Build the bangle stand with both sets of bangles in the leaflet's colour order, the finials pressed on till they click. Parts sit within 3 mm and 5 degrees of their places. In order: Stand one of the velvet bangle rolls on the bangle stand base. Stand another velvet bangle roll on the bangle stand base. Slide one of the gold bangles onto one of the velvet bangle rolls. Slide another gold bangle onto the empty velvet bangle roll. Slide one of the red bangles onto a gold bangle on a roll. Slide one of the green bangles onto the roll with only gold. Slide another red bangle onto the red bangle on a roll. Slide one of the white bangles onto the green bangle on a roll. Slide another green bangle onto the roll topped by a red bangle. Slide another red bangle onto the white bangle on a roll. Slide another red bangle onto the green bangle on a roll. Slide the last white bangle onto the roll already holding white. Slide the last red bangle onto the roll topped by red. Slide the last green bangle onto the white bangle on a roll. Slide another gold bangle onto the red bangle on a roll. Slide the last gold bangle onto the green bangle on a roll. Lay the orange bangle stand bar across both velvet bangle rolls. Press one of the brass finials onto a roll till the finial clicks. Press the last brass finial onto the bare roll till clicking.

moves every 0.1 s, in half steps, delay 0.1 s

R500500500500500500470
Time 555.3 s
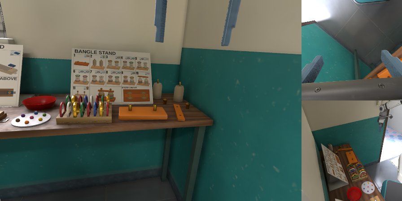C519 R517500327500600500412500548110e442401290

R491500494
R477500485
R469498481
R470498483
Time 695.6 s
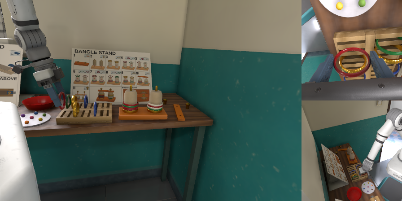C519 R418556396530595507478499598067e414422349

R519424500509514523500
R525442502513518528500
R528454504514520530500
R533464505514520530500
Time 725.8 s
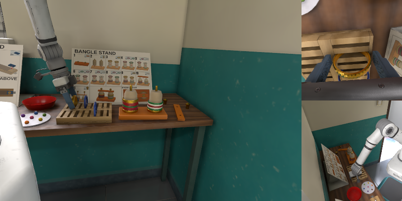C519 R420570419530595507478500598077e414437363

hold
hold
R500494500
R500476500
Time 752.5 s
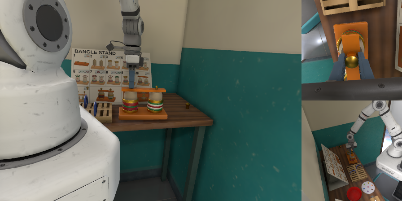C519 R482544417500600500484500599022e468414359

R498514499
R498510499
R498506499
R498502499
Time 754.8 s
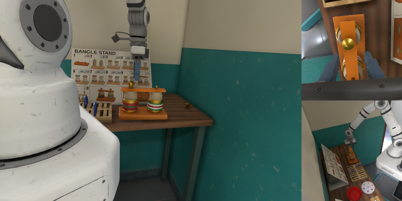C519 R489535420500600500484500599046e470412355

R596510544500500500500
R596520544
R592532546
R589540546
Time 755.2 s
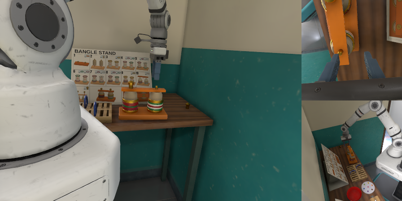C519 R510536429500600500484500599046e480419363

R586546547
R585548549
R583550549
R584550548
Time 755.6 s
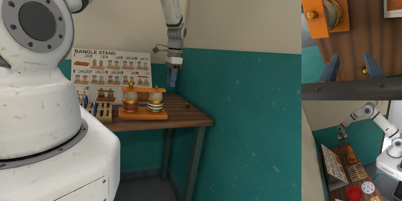C519 R529546439500600500484500599046e492433373

R580548545
R574544544
R556534534
R538522522
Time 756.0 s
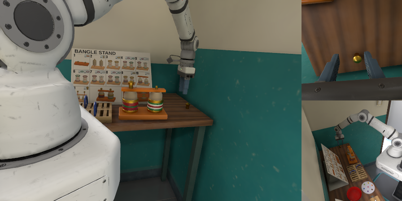C519 R546556449500600500484500599046e503452381

R518510512
hold
hold
hold
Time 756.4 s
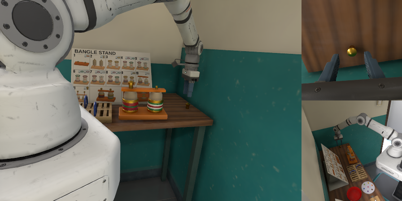C519 R552559452500600500484500599046e506459383

R507518500
R513538502
R517558504
R515562503
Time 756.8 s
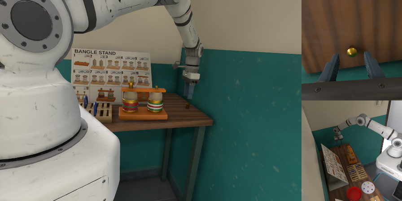C519 R553563452500600500484500599046e507462383

R507556500
R503540499
R500524500
R500510500
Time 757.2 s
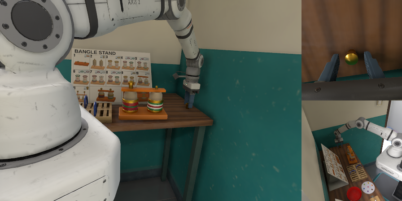C519 R555575452500600500484500599046e509471385

R500504500
hold
hold
R498498499500500500466
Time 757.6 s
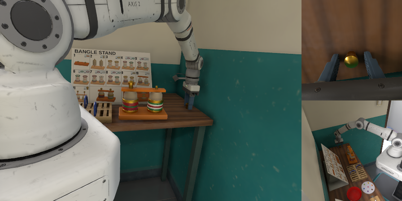C519 R555576453500600500484500599046e509472386

hold
R500500500
hold
R500500500
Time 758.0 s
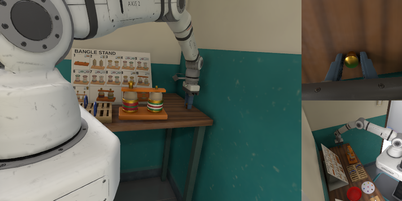C519 R555576453500600500484500599027e509471386

hold
R500496500
R500474500
R495450497
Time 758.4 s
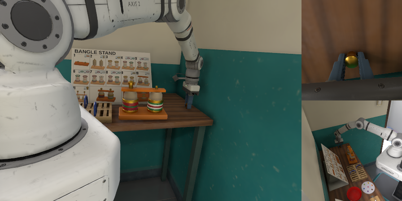C519 R555576453500600500484500599022e509471386

R478430483
R459422468
R444420458
R433426449
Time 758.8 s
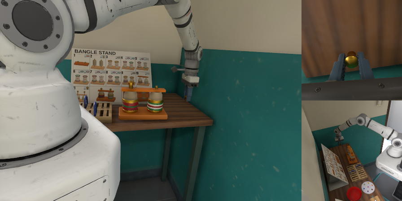C519 R550563449501600500484500599022e506457382

R430432447
R430432447
R430432447
R428436446
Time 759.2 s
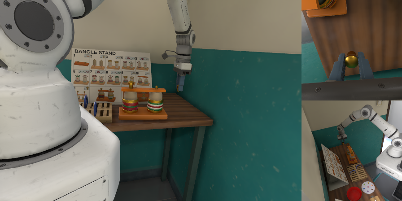C519 R536548438501600501484499599022e496436373

R425452443
R426470445
R440486456
R459496468
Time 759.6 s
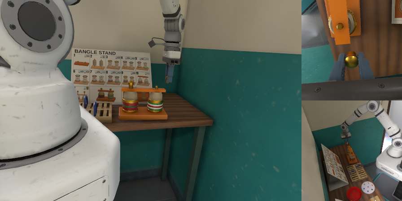C519 R520538426501600501484500599022e485421362

R479500484
R493500496
hold
R500500500
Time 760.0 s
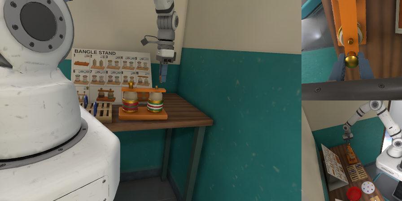C519 R515537422500600500484500599022e482418359

hold
R496500499
R491502499
R489502498
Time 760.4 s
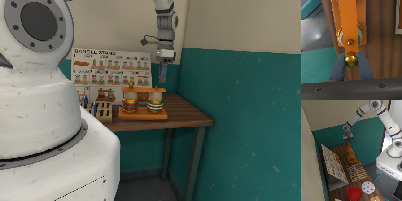C519 R514537422500600500484500599022e482418359

R491502496
R491502496
R489502498
R489502498
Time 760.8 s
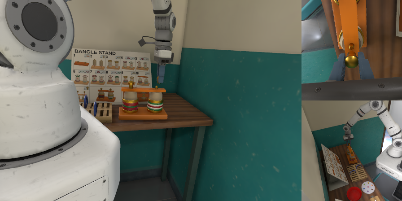C519 R512538421500600500484500599022e481417359

R489502498
R491504499
R493506500
R496508499
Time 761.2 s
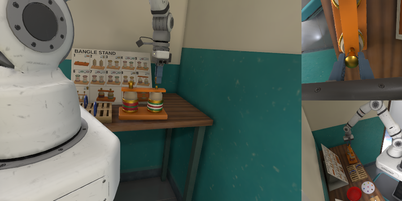C519 R510539421500600500484500599022e480417359

R498510499
R501510498
R501510498
R500510500
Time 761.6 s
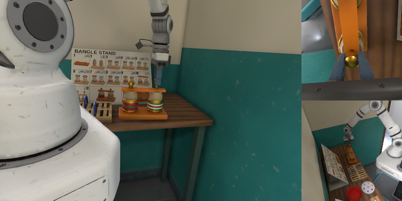C519 R510541421500600500484500599022e481418360

R500510500
R500510500
R498510499
R498510499
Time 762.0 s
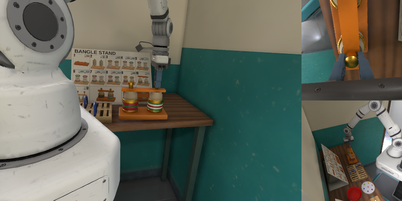C519 R510543421500600500484500599022e481419361

R500510500
R500510500
R500514500
R500520500
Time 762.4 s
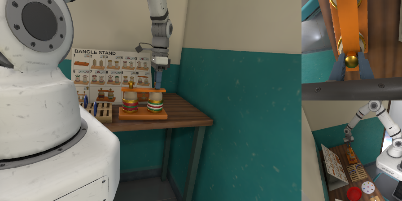C519 R510544421500600500484500599022e482419362

R500522500
R498518499
R498514499
R498510499
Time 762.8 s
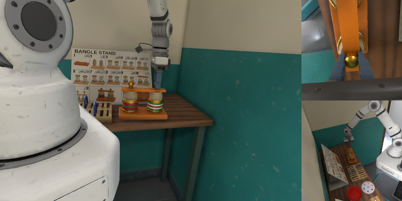C519 R510544421500600500484500599022e482420362

R498506499
R498502499
R498498499
hold
R500496500
hold
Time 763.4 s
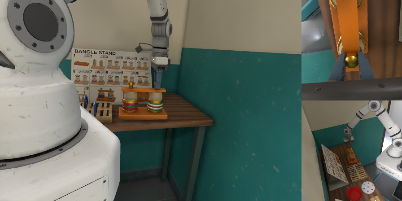C519 R510544421500600500484500599022e481419362

hold
hold
R499500497
R499502497500500500538
R500502500
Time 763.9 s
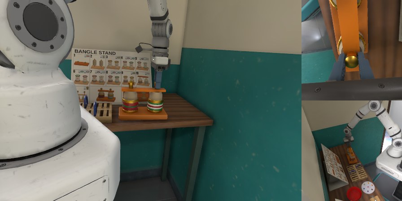C519 R510544421500600500484500599022e482419362

hold
hold
hold
hold
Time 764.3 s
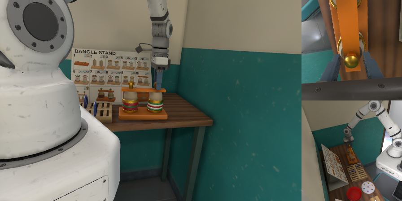C519 R510545421500600500484500599047e482420362

hold
hold
R498496499
R498480499
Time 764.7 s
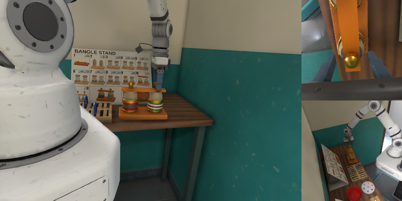C519 R510545421500600500484500599060e482420362

R499460497
R503438488
R508428474
R513438447
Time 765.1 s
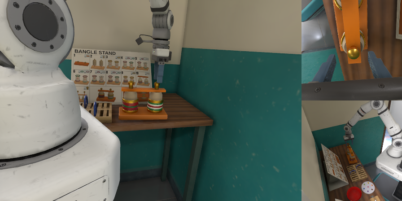C519 R510535419500600500484500599060e480416357

R519456424
R520468418
R518476426
R514482442
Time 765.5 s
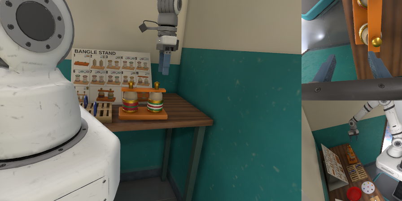C519 R514525404500600501483499599060e477408344

R511488462
R506494480
hold
hold
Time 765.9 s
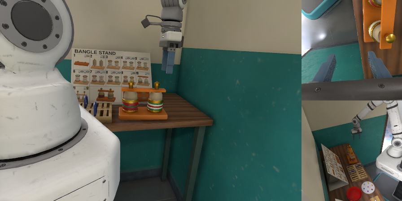C519 R516523397500600500483500599060e476405337

hold
hold
hold
hold
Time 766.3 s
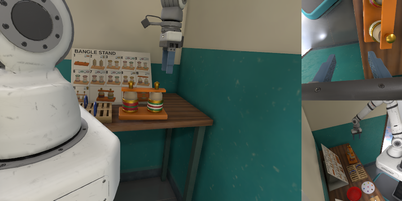C519 R516523397500600500484500599060e476405337

hold
hold
hold
hold
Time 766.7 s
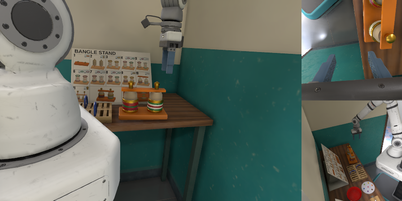C519 R516523397500600500484500599060e476405337

done
